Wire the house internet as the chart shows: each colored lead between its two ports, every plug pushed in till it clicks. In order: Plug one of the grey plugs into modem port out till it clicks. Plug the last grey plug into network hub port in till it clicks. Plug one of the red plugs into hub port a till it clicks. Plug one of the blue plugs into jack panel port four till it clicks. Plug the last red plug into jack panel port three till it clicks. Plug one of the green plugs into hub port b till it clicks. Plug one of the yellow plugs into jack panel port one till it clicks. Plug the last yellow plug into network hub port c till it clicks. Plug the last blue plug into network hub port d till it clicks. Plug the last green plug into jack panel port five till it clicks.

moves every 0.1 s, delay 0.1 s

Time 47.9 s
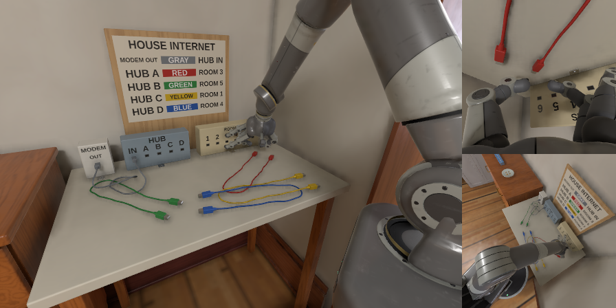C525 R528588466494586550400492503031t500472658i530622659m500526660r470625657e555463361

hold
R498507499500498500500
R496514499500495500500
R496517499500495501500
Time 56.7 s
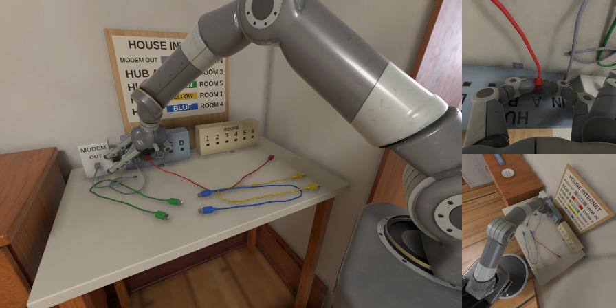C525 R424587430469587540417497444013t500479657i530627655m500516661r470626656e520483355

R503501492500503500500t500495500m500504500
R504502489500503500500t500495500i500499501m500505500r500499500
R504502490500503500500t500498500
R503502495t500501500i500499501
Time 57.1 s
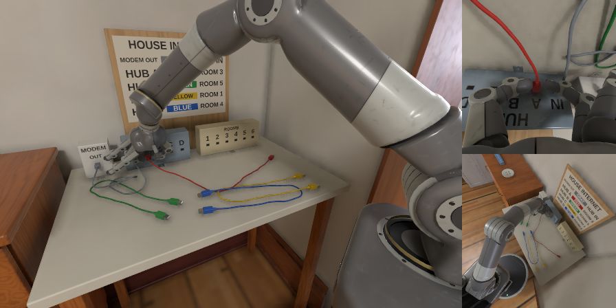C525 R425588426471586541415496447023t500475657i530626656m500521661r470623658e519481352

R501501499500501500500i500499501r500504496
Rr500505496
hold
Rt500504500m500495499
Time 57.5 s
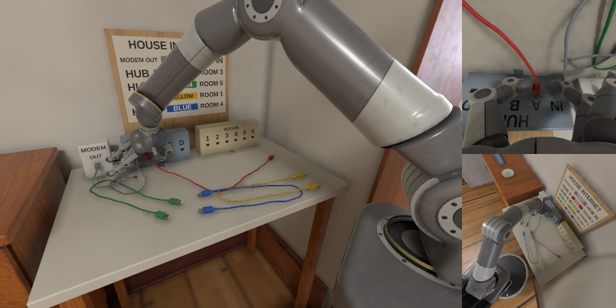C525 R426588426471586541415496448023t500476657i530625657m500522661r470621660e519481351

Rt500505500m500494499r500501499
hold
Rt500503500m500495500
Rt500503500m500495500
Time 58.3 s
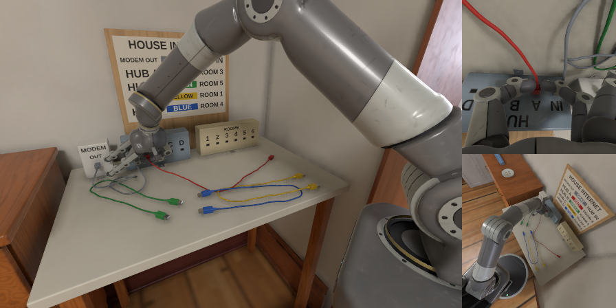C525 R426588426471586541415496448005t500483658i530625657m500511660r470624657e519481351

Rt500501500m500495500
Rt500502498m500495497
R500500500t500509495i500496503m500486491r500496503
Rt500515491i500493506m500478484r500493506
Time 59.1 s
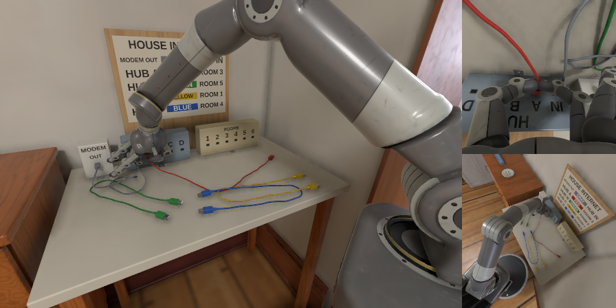C525 R426589426471587541415496448000t500486658i530617664m500507660r470616664e519481351

Rt500508495i500492505m500487492r500492505
Rt500506497m500490495
R498499503t500504498i500499500m500494497r500499500
R497500506i500503498r500503498
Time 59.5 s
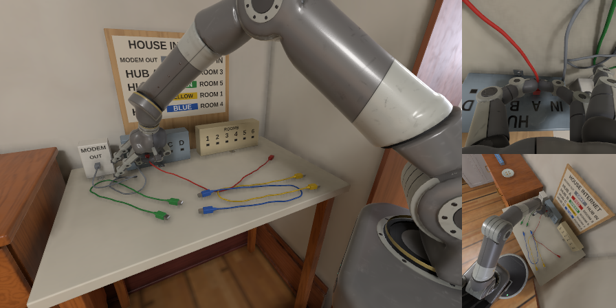C525 R426588425471587541415496448000t500486658i530606671m500507660r470606671e519481351

R497500509i500505497m500493496r500505497
R497499512t500505497i500505497m500492496r500505497
R498499515t500506497m500491495r500504497
R498500515i500502498
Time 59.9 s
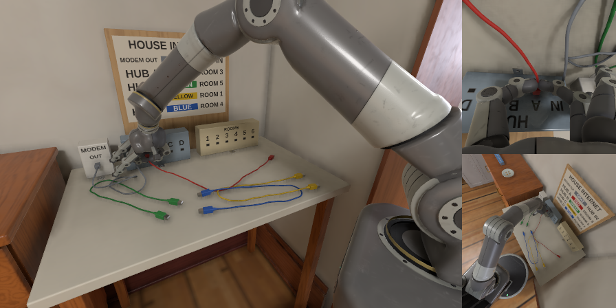C525 R425589427471587541415496448000t500486658i530611668m500508660r470611668e518482352

R498500518t500507497m500489495
R499499520
R499499521t500507497m500487495
Ri500499501m500486494r500499501
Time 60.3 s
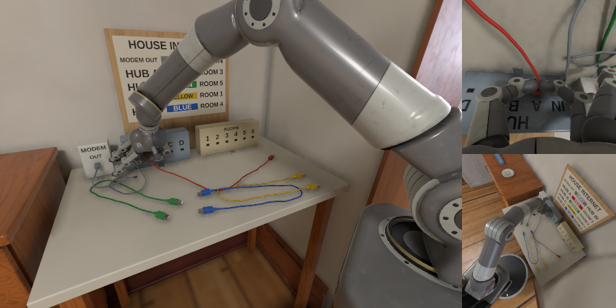C525 R425589428471587540415496448000t500486657i530613666m500509659r470613666e518483354

Rt500508497r500498501
Rt500508496i500498502m500485493r500498502
R499499519
R498498512501501500500t500503498i500502498m500492496r500503498
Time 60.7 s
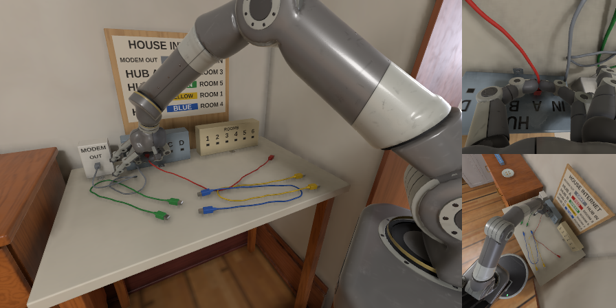C525 R425589428471587540415496448000t500487657i530612667m500510659r470612667e518483354

R498497505501502500500t500493500i500509493m500505500r500509493
R499497501t500486502i500513490m500515501r500512490
R501496498t500485503m500517502r500510492
R503492494t500485504m500516502
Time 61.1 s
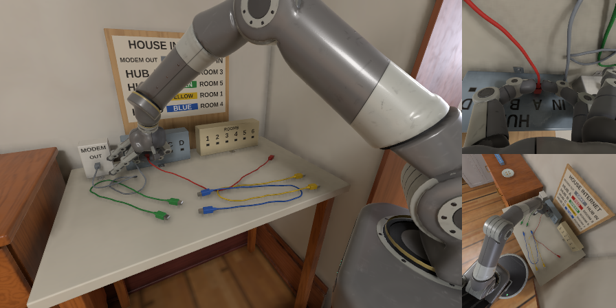C525 R425588428472586542414496450015t500480657i530622660m500518659r470621660e518482352

R504488489t500494500m500506500
R507484485498503499500t500499499m500501500
R511483484495508498500m500498500
R518485483491515496500
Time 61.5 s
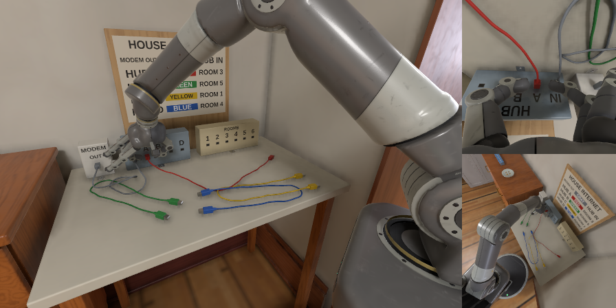C525 R428581422475588541411496455033t500471658i530624657m500527660r470625657e521477347

R525487481487521496500t500501500
R530491481485526497500
R532495482484528498500
R532499482482527499500
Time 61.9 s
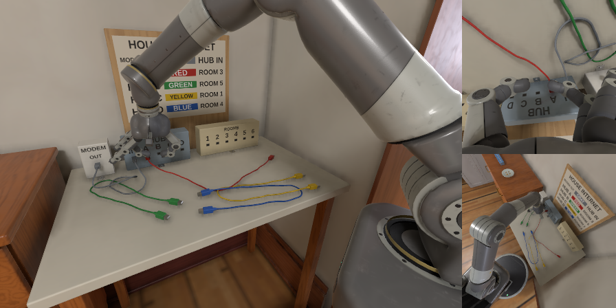C525 R439577414489595530401494485031t500472658i530624657m500526660r470625657e523474345

R533501483482527501500
R534501484483528503500
R534502483483528504500
R534502483484528506500
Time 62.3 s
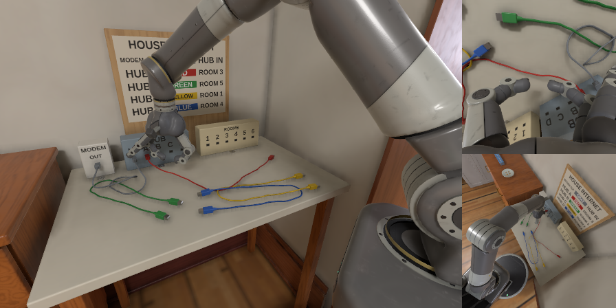C525 R455578405493600505406492533031t500472658i530624657m500526660r470625657e532468347

R534502483485528508500
R534502483486528510500
R534503484487527511500
R534505484488527512500
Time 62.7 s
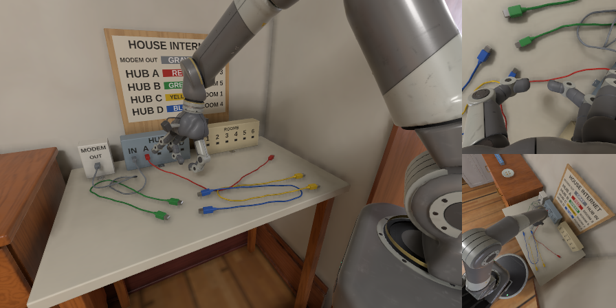C525 R468579398480598491426491567031t500472658i530624657m500526660r470625657e542462346

R533506483490527513500
R530509484492525513500
R526513487494522512500
R518517492495517509500
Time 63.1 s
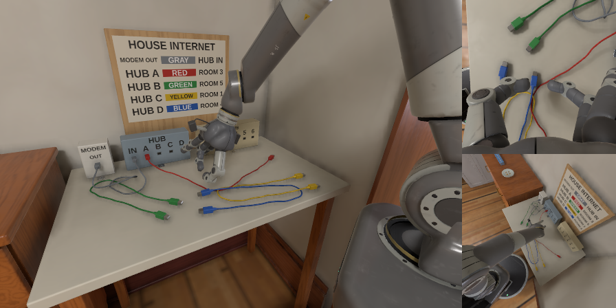C525 R482582391457590491460490591031t500472658i530624657m500526660r470625657e557454342

R510518495497511506500
R504512498499506503500
hold
hold
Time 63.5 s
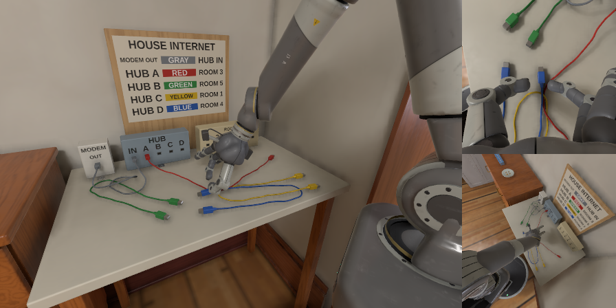C525 R486588389449586495475491596031t500472658i530624657m500526660r470625657e561453343

hold
hold
R497506504500498500500
R495513508500496500500
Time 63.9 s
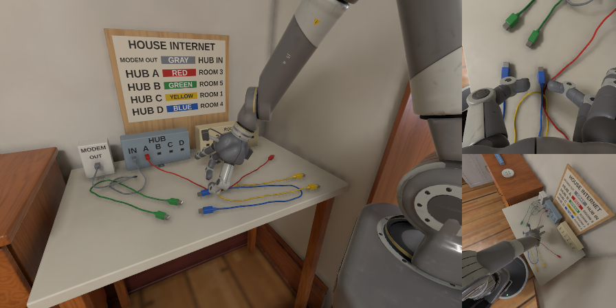C525 R485589390449586494474491596031t500472658i530624657m500526660r470625657e560454345

R495518508
R497518505500498500500
R499515502
R500512501
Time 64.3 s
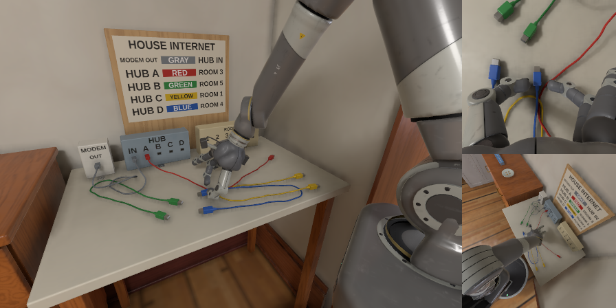C525 R483597392450586492470491595031t500472658i530624657m500526660r470625657e556458352

R501509500
R500505500
R500504500
R500504501
hold
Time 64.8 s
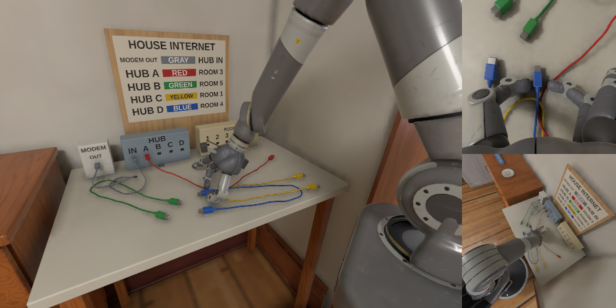C525 R483598392450586492470492595030t500473656i530624657m500526660r470625657e555459353

Rt500499502
Rt500502502m500496500
Rt500510502m500488500
Rt500510501m500488500
Rt500509501m500494500
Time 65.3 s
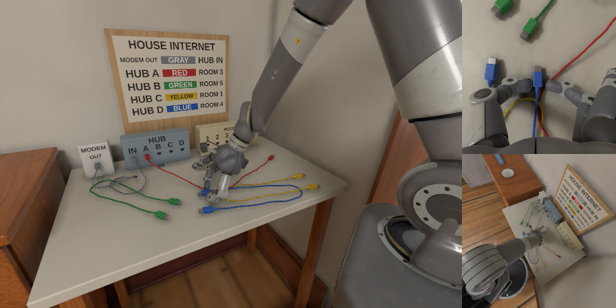C525 R483598392450586492470492595020t500477657i530624657m500521661r470625657e555459353

Rt500501499i500499501m500492496r500499501
Rt500506496i500496503m500482490r500496504
R501504499t500512491i500493506m500472482r500492506
Rt500514491i500492506m500471481r500491507
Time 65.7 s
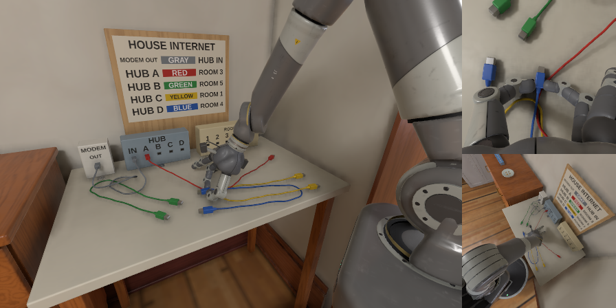C525 R483599393450586493470491595011t500482656i530620661m500516659r470622659e555459354

Rt500514492i500492506
Rt500515492i500492506m500472482r500492506
Ri500492505m500471482
Ri500492505r500492506
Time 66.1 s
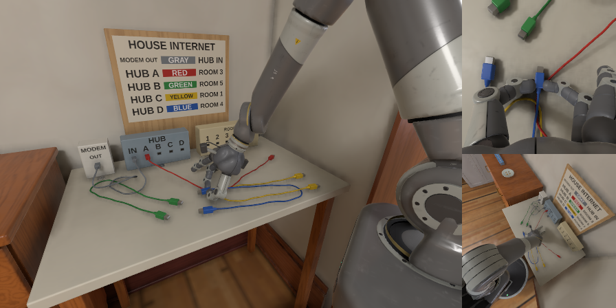C525 R483599393450586494470490595010t500483656i530610668m500516659r470620661e556459353

Ri500492505m500472482
R501502498t500514493i500492505m500474484r500492506
R501499498t500513493i500493504m500475485
R501495498t500512494m500476486
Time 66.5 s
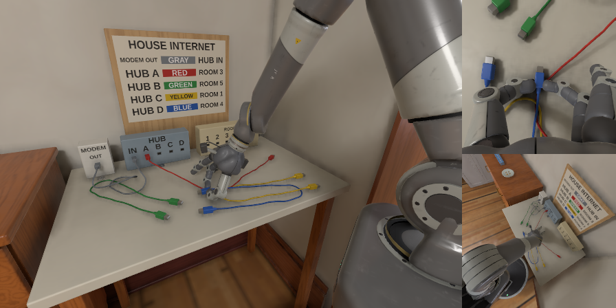C525 R483598393450586494470490595010t500482656i530602673m500515660r470619662e556459353

R501490498r500492506
R500485500i500498501m500477487r500492505
R502481503499504500500t500509496i500497501m500482490r500492505
R504477508499508500500t500505498i500496502m500487494r500492505
